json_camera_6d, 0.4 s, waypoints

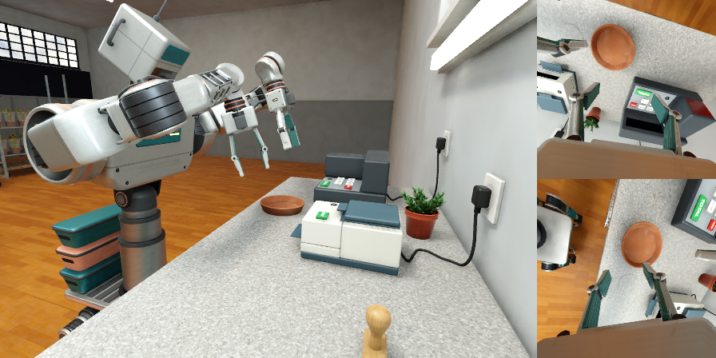R -48 -39 906, 27 93 26, 95 -30 9, 68. L 79 -118 984, 28 96 9, 32 -18 93, 108. Camera 320, 1 -97 -23
{"right": {"position": [-0.048, -0.039, 0.906], "rotation": [-0.158, -0.227, 0.961, 0.951, -0.298, 0.086], "gripper": 0.068}, "left": {"position": [0.079, -0.118, 0.984], "rotation": [-0.905, 0.236, 0.354, 0.318, -0.179, 0.931], "gripper": 0.108}}

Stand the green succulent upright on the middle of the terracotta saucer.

{"right": {"position": [-0.052, -0.075, 0.890], "rotation": [-0.159, -0.226, 0.961, 0.963, -0.250, 0.100], "gripper": 0.139}, "left": {"position": [0.165, -0.062, 0.926], "rotation": [-0.797, 0.434, 0.420, 0.387, -0.167, 0.907], "gripper": 0.108}}
